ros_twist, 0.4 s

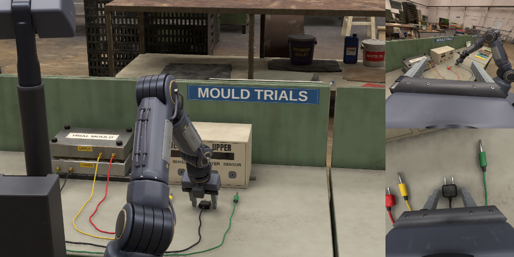R 563 -318 18, 40 -9 -91, -22 -98 0, 54. L 324 316 422, 55 -83 -7, -83 -56 4, 110. Base. Camera -1228 -387 921, 94 5 -34, 5 -100 -1

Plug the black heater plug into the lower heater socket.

right_twist: {linear: {x: 0.000, y: -0.001, z: 0.000}, angular: {x: 0.00, y: 0.01, z: 0.00}}
right_gripper: {position: 0.014}
left_twist: {linear: {x: 0.000, y: 0.000, z: 0.000}, angular: {x: 0.00, y: 0.00, z: 0.00}}
left_gripper: {position: 0.110}
cmd_vel: {linear: {x: 0.000, y: 0.000}, angular: {z: 0.000}}
